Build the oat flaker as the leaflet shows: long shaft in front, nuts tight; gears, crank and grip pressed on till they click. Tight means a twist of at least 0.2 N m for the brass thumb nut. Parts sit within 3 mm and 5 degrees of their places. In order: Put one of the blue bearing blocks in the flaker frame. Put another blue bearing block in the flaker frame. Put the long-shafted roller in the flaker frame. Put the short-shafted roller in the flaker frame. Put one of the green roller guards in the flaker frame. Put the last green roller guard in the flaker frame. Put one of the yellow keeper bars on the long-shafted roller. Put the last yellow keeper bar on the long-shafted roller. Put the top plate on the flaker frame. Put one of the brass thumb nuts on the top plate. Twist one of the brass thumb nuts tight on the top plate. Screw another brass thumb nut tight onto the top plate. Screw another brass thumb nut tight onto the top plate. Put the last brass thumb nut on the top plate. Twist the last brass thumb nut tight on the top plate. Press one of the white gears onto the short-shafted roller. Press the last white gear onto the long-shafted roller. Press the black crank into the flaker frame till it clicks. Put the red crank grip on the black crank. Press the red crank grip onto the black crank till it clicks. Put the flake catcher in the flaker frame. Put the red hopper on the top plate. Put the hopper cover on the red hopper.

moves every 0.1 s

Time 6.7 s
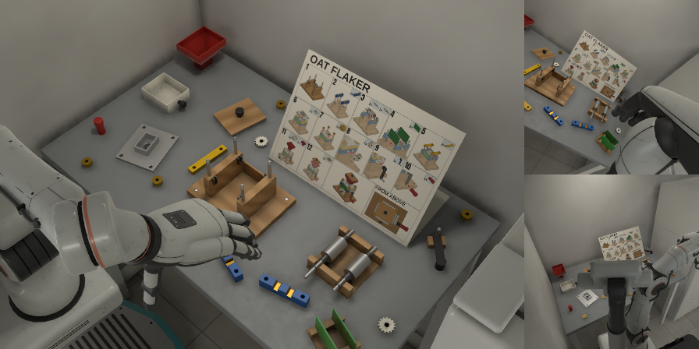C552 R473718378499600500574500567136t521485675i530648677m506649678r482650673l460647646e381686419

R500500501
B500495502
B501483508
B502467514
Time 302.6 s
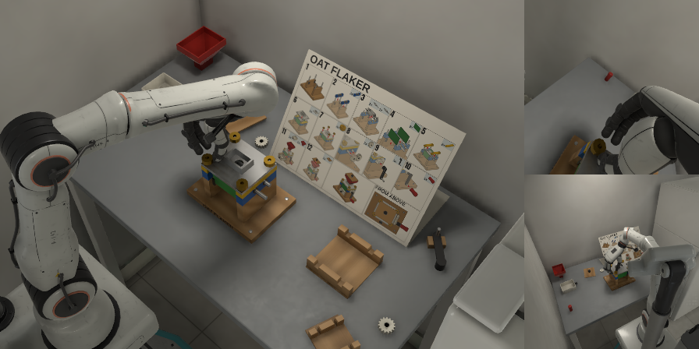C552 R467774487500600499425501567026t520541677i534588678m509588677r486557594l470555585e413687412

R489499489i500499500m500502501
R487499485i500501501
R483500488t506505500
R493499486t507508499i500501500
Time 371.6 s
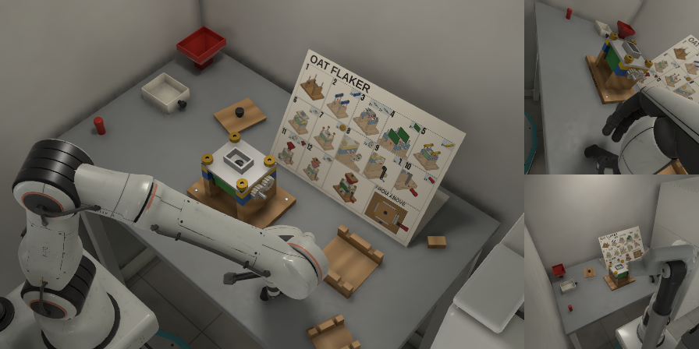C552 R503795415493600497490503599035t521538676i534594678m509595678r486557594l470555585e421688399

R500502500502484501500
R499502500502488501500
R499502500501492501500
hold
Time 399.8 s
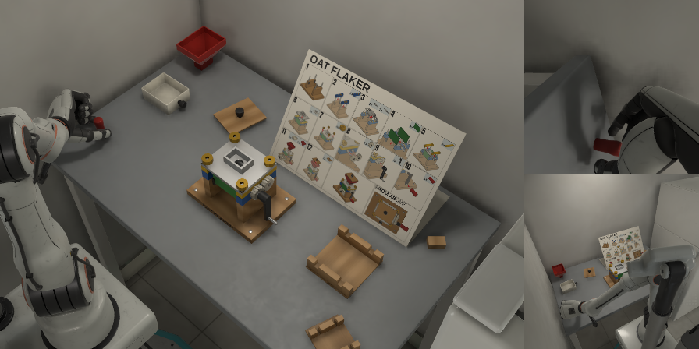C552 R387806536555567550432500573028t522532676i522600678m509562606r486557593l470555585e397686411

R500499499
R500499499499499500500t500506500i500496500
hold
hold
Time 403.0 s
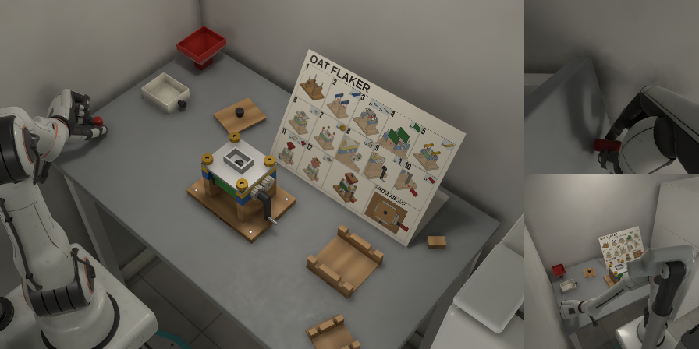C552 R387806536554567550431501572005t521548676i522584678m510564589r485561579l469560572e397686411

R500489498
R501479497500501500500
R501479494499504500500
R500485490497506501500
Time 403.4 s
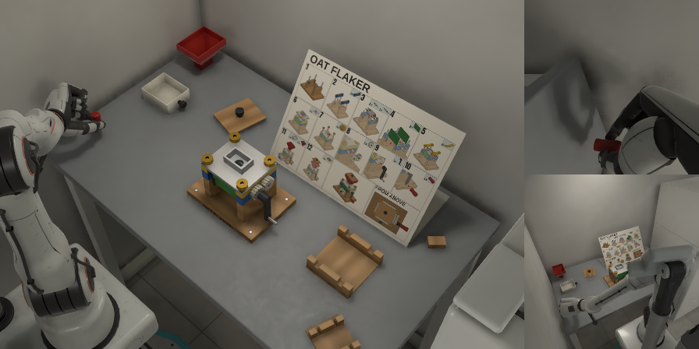C552 R387799534556568548434502575005t521548676i523584678m510564589r485561579l469560572e398685405

R499488488496506501500
R499488488496506501500
R500488485495508501500
R500487482493510502500
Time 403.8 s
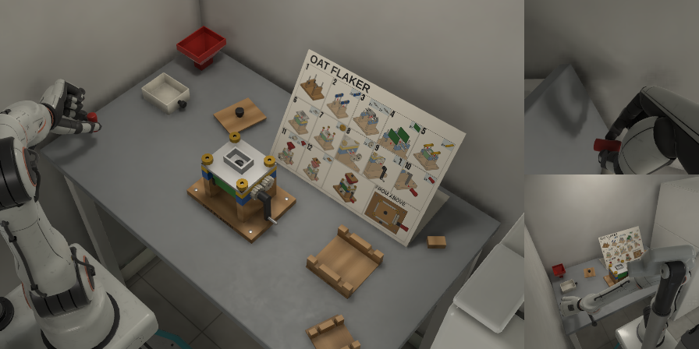C552 R387795529559571539440505580005t521548676i523584678m510564589r485561579l469560572e400685399

R499486481493510502500
R499483478492512502500
R501481474490515502500
R502480472489516503500
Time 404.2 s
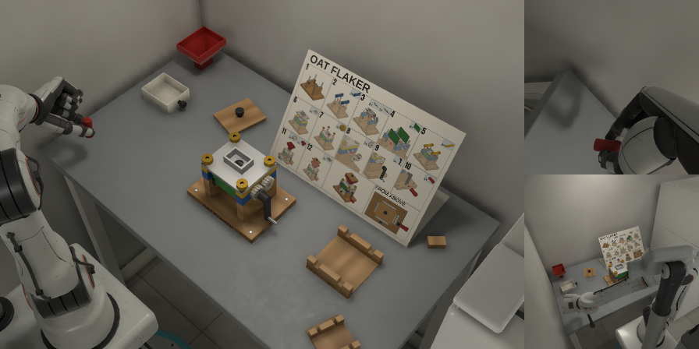C552 R387788519562576520455513588005t521548676i523584678m510564589r485561579l469560572e403686393

R504481472489517503500
R509483473489517502500
R513485474489517502500
R517488475489517503500
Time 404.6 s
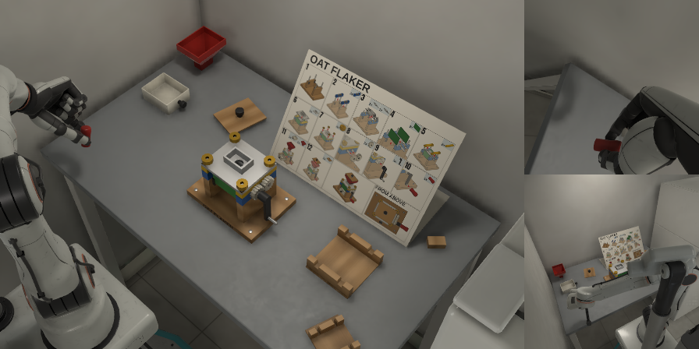C552 R390780504559580491478527594005t521548676i523584678m510564589r485561579l469560572e404686390

R520490477489517502500
R524492478489517502500
R528496479489517502500
R532498479489517502500
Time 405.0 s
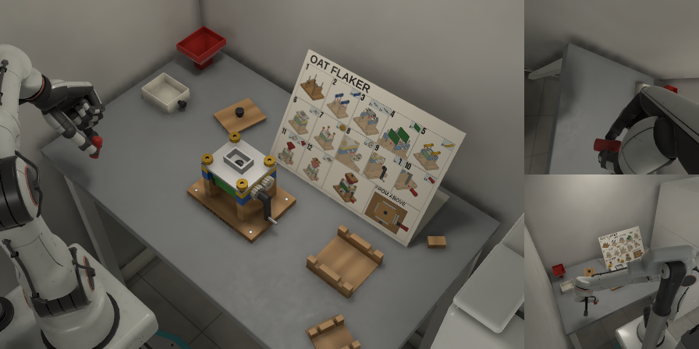C552 R400778494550579465499541591005t521548676i523584678m510564589r485561579l469560572e403686390

R535499480489517501500
R536499480489517501500
R536500480489517501500t503518495
R537501480490517501500
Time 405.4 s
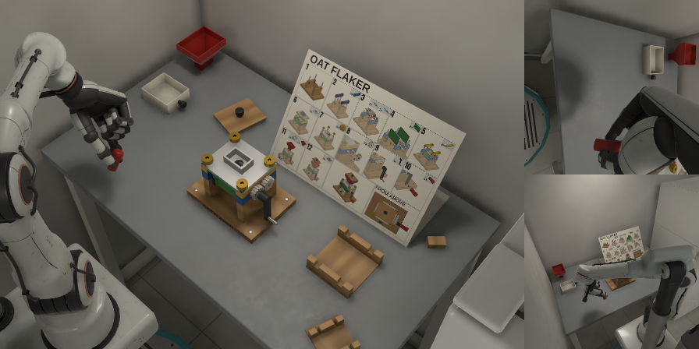C552 R414777484536574443519554582005t522548676i523584678m510564589r485561579l469560572e400686393

R540501478491517502500
R544500474493517503500
R547500471495516503500
R549499469499515504500
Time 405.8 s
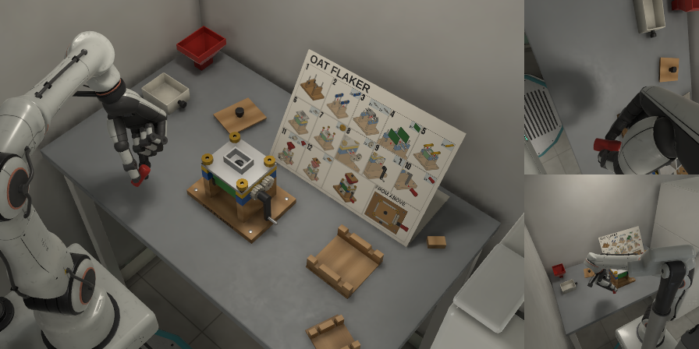C552 R431777472515570430533563570005t522548676i523584678m510564589r485561579l469560572e398686394

R549498468504514505500
R547498467508512505500
R543498469511510504500
R539497471513508503500
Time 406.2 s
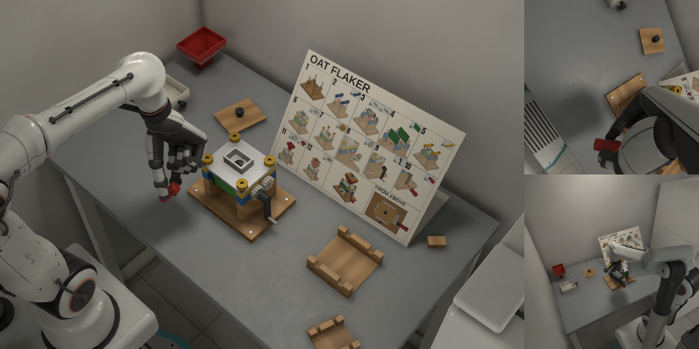C552 R449777460496580440539557572005t522548676i523584678m510564589r485561579l469560572e391687388

R535498473514506503500
R532498475514504503500
R531498475514504503500
R531498475514505503500
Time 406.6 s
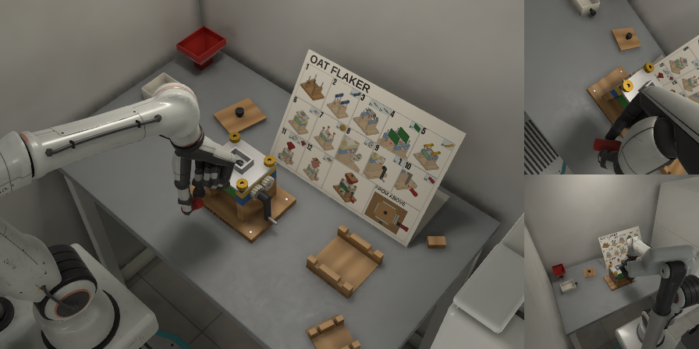C552 R461777452487589457541545580005t522548676i523584678m510564589r485561579l469560572e380688388

R531499476514505503500
R530501478514505503500
R531503479515505503500
R532505481516505504500
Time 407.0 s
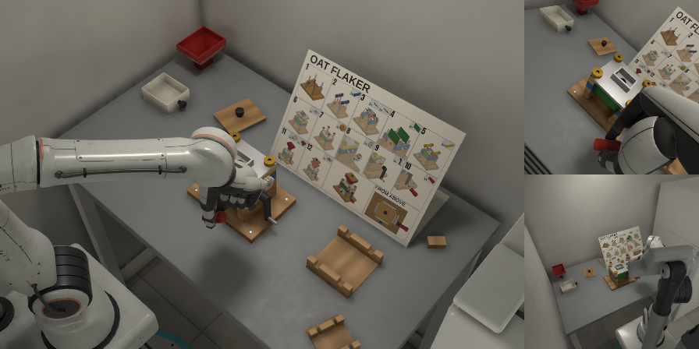C552 R475778443477596483545526585005t522548676i523584678m510564589r485561579l469560572e380687397

R533507484516504504500
R533510487516505504500
R532514490516505504500
R531516494517505505500
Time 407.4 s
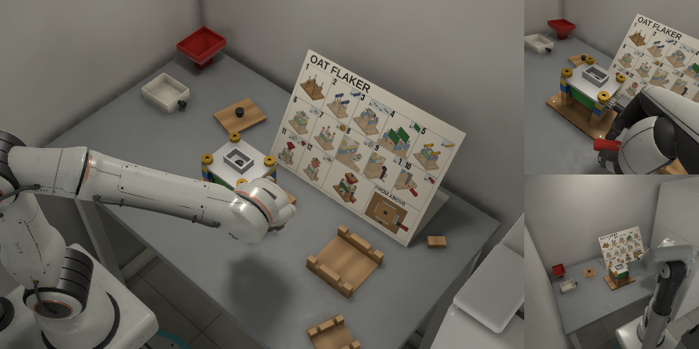C552 R489783440470595510550507586005t522548676i523584678m510564589r485561579l469560572e396685402

R531519498517505505500
R530522502517505504500
R530524505517505504500
R528525507517505505500
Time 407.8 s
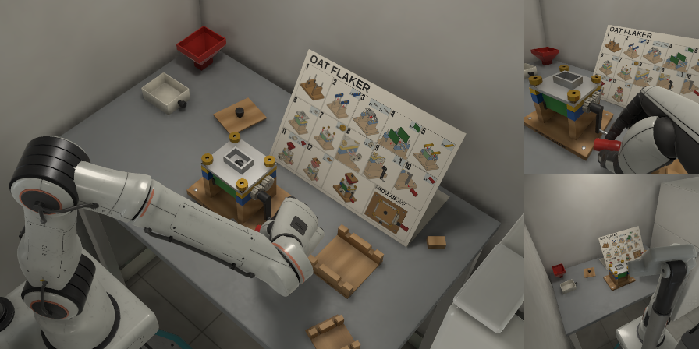C552 R503792442464586536557490582005t522548676i523584678m510564589r485561579l469560572e420688400

R528526508517506505500
R528526508517506505500
R521521509515505504500
R508515511510503502500
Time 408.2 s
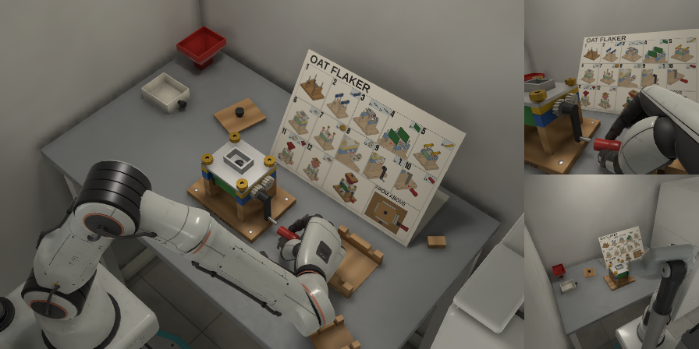C552 R513800446461573556563477574005t522548676i523584678m510564589r485561579l469560572e442697395

R499507511505502501500
R497502507502501500500
hold
hold
hold
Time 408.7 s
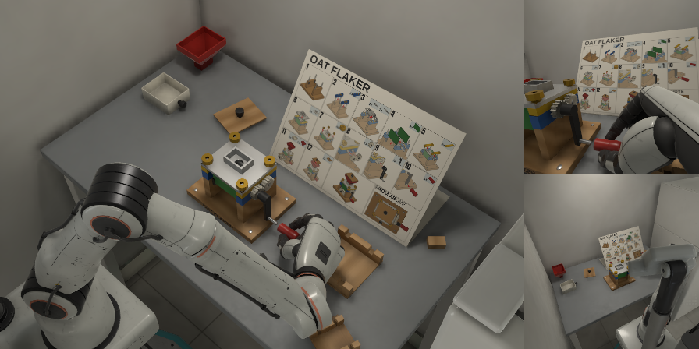C552 R513802449462570560564474572005t522548676i523584678m510564589r485561579l469560572e445698395

hold
R498500501
R497500501
hold
hold
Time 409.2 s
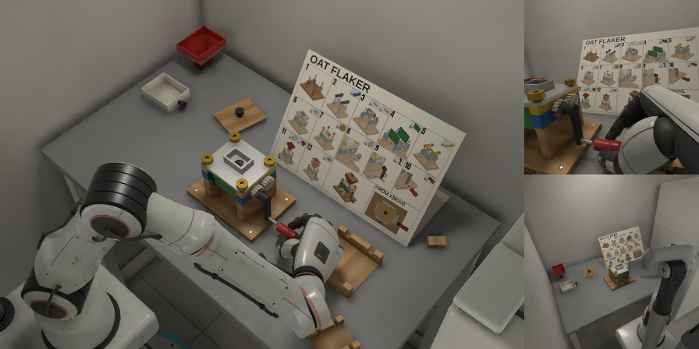C552 R512802449462570560564474572005t522548676i523584678m510564589r485561579l469560572e444698395

hold
R498499501
R497499503
R497500505
R496500505
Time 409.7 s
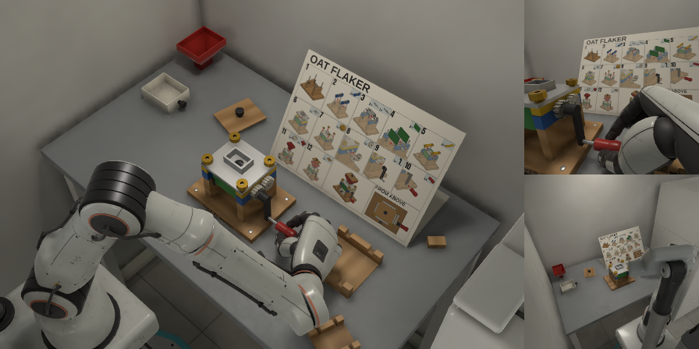C552 R511803451462570560564474572005t522548676i523584678m510564589r485561579l469560572e444698396

R496499505
R496499504
R495500504499500501500
R495500504
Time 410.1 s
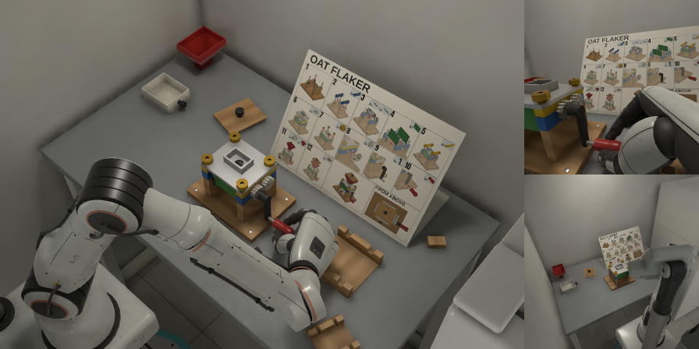C552 R510803453461571559565475572005t522548676i523584678m510564589r485561579l469560572e443697397

R495499504500500500500
R495499504
R495499504
R495499504
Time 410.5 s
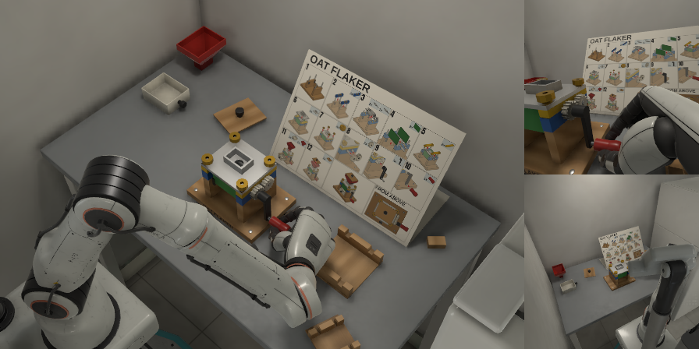C552 R508803454461571559565475572005t522548676i523584678m510564589r485561579l469560572e442696397

R495499504
R495499504
R495499504
R496499503
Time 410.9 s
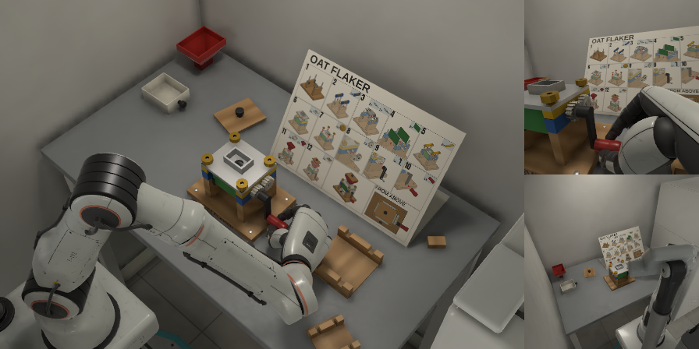C552 R507802456461571559565475572005t522548676i522584678m510564589r485561579l469560572e440696398

R499499500
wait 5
Rt503516495i502486495
Rt501507498i501494498
Rt500499500i500501500
hold
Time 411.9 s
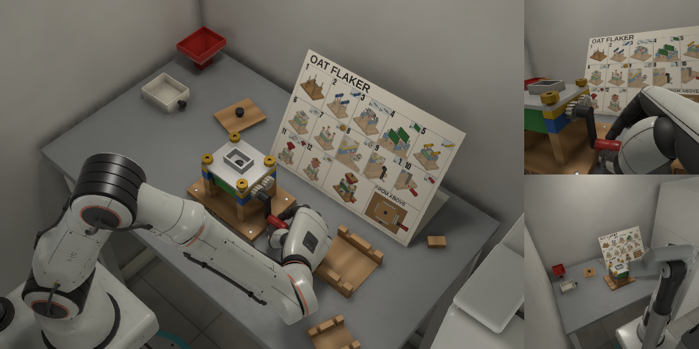C552 R507802455461570559565475572005t522548676i522585678m510564589r485561579l469560572e440696398

R499500500t500498500i500501500
Rt500498500i500502500
Rt500495500i499504500m500500501r500500501l500500501
Rt500493500i499507500m500501505r500499502l500499502
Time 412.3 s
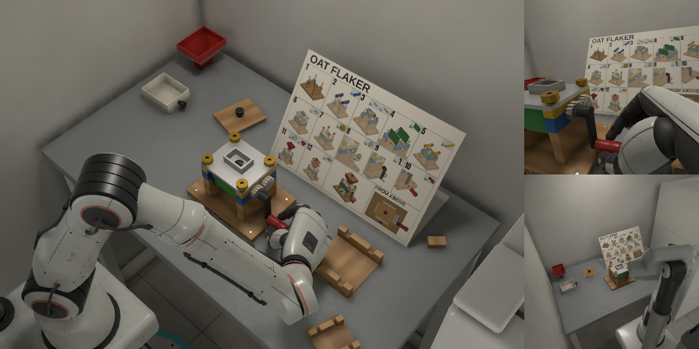C552 R506803456461570559565475572011t521544676i522588678m510564589r485561579l468560572e440696398

Rm500498509r500497509l501497507
Rm500495508r500498506l502497509
Rm499498508r501496506l501499505
Rm499500507r501498505l500500504
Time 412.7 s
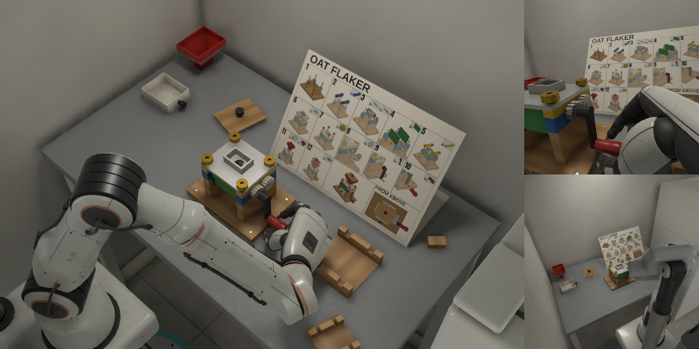C552 R506803456461570559565475572017t521539676i522594678m510560599r486558587l469556580e440696398

Rm499502505
Rm500501503
Rr499501502l501499502
Rm500500501r499501502
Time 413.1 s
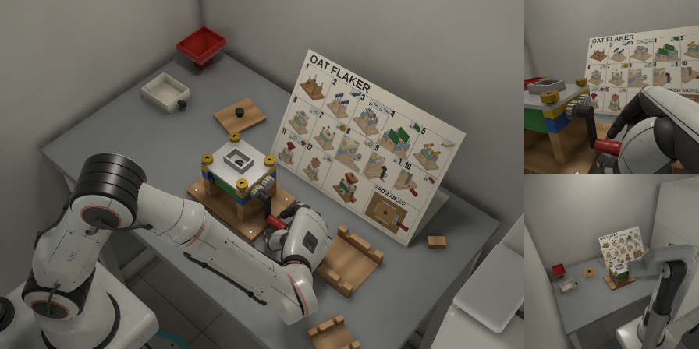C552 R506803455461570559565475572018t521539676i522595678m509562604r486557592l469556584e440696398

Rm500500501r500501502
hold
R500499500r500500501
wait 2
R507499492
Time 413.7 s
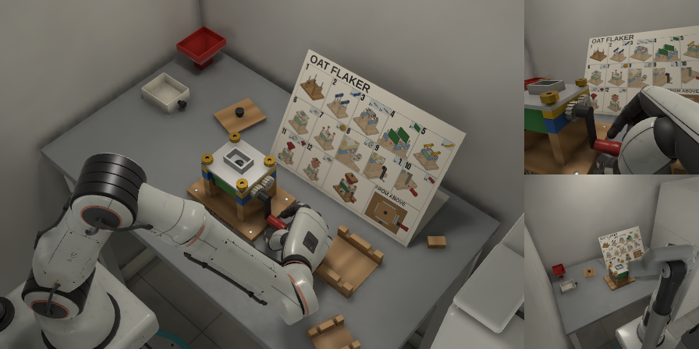C552 R507802455461570559565475572018t521539676i522595678m509561605r486557594l470556584e441696398

R515499485
R518500483501498501500
R515501486501494503500t500502500i500498500
R511501491502490505500t500504500i500496500
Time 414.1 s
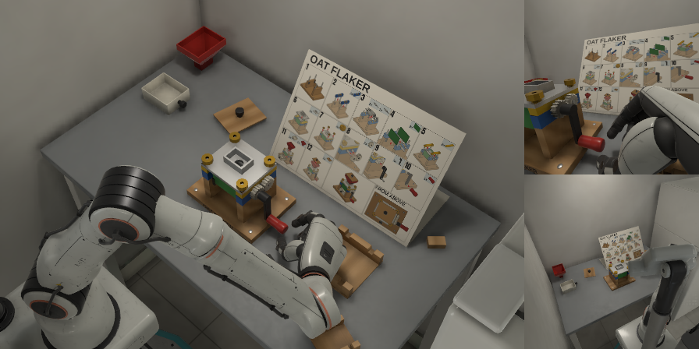C552 R514803449456569558561476576017t521540676i522594678m509561605r486557594l470556584e447700395

R508501494504486508500t500504500i500496500
R505502496504484509500t500504500i500495500
R504502497504484509500t500503500i500495500
R503502498504484509500t500503500i500495500
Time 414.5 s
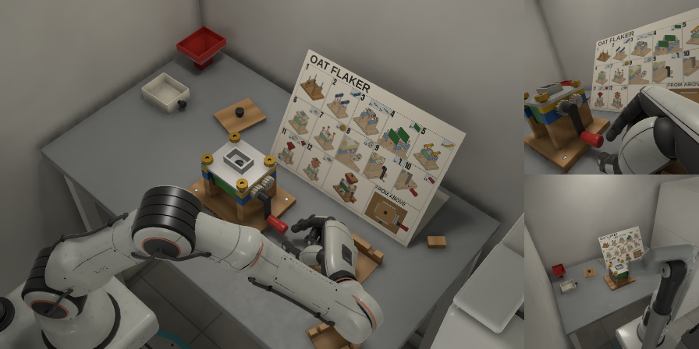C552 R515803446435559549545478587009t521544676i522588678m509562605r486557594l470556584e462712394

R503502499504485509500t500503500i500495500
R500501501503487507500t500503500i501495500
R497500503502491505500t500504500i501495500
R497499503502496503500t500504500i501495500
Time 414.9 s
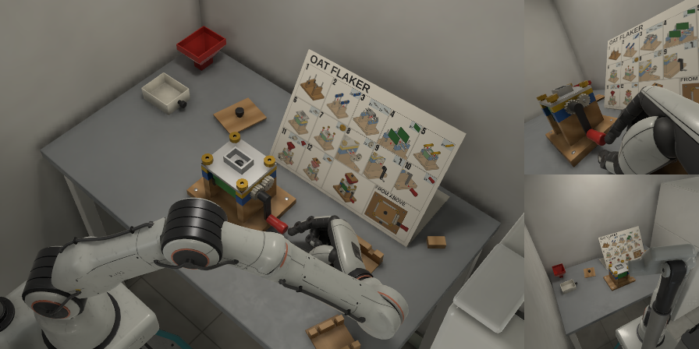C552 R515803446423550539532478592002t522549676i523582678m509562605r486557594l470556584e471723396

Rt500504500i500495500
Rt500504500i500495500
R499499500500500500500t499504500i500495500
Rt500504500i501495500
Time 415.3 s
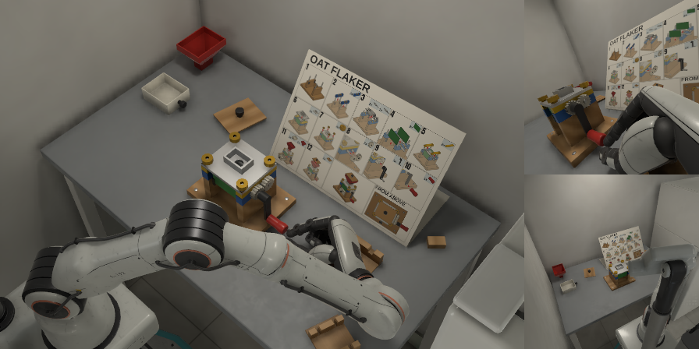C552 R515803446422550539532478592000t522553676i523577679m509562605r486557594l470556584e472724396

Rt500504500
Rt500504500
Rt500504500
R498499500t500503499i500495499
R497499500t500503499m500500497r500501497l501500498
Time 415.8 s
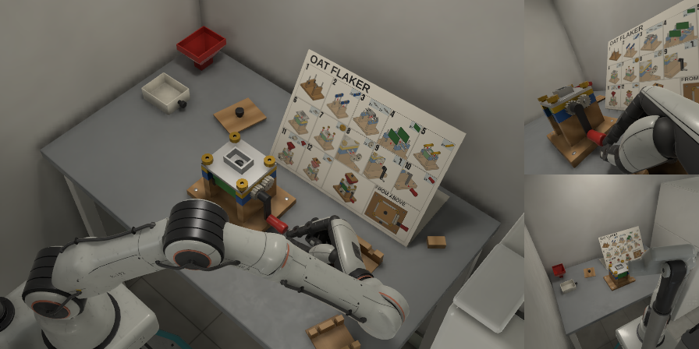C552 R515803446422549539532478592000t521556677i524575679m509562605r486557594l470556584e472724396

Rm500500496r500501496l501500497
Rt501504499m500500496r500500496l501500496
Rm500500496r500500496l500501497
Rm500500496r500501497l500501497
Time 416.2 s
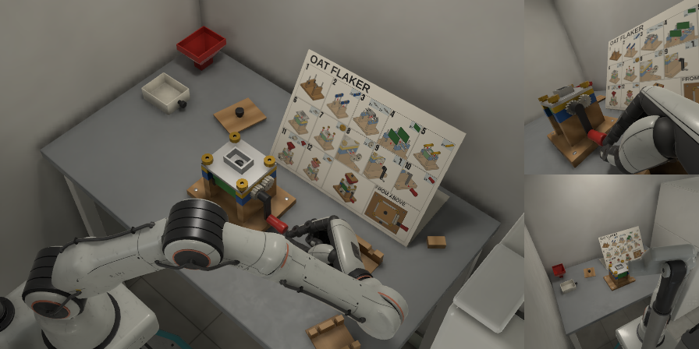C552 R515803446422550539532478592000t521556677i523574678m509562600r486557589l470556580e472723396

Rt500504499r500501497
R497499502t500503499
R496499503m500500499
R496499503i501496499
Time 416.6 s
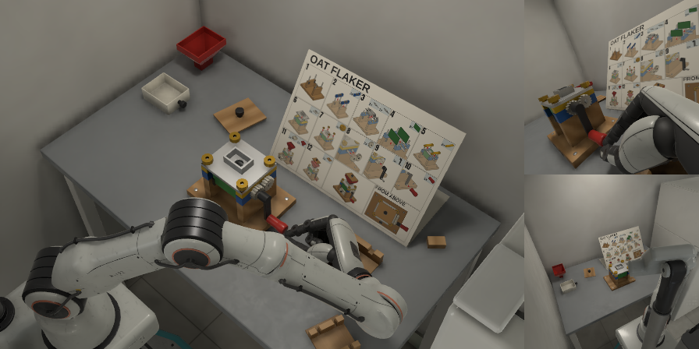C552 R514803447422549539532478592000t521556677i524573678m509562598r486558586l470557578e471723397

R496499503
R495499503
R494499504i500499499
R494500505t500504498
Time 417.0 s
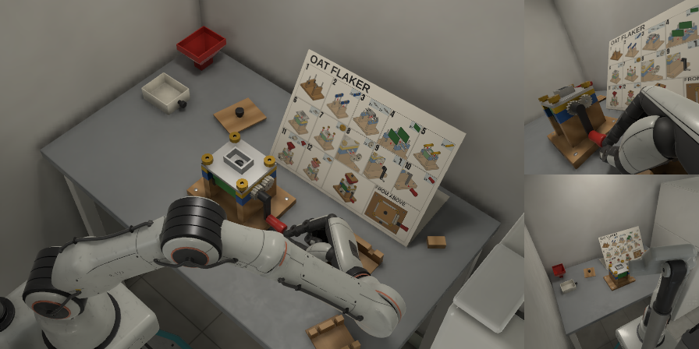C552 R513803447423550539532478592000t521554677i524571678m509562597r486558586l470557578e471722397

R493500505t500504498
R492500506t500504498
R492500506t500504499i500502501
R491500507
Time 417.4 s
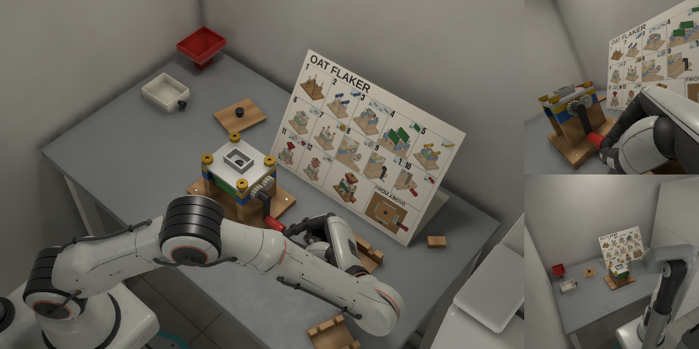C552 R513803448423550539532478592000t521553677i524569676m509562597r486558586l470557578e470721397

R490500507t500504498
R489500508t500505498
R488500509t500505498i500506502
R488500509i500508502
